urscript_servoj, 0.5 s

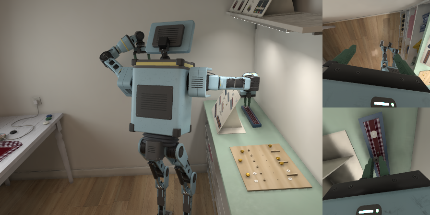R joints 92 58 -84 74 -96 79 -4, 534 -461 869, -1 0 -100, 35 -94 -1, 17. L joints 148 62 -92 107 118 -115 51, 380 338 1248, 0 1 -100, 0 -100 -1, 110. Torso joints 461. Base. Camera -1417 -682 1670, 83 41 -37, 41 -91 -10
servoj([1.6044, 1.0063, -1.4689, 1.2873, -1.6790, 1.3825, -0.0782]) # right
rq_move(217) # right
servoj([2.5907, 1.0820, -1.6007, 1.8646, 2.0652, -2.0086, 0.8878]) # left
rq_move(0) # left
set_torso([0.461])
set_base([0.000, 0.000, 0.0000])

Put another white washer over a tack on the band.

servoj([1.6068, 0.9721, -1.4638, 1.2204, -1.6792, 1.3771, -0.1204]) # right
rq_move(225) # right
set_base([0.000, 0.000, -0.0003])
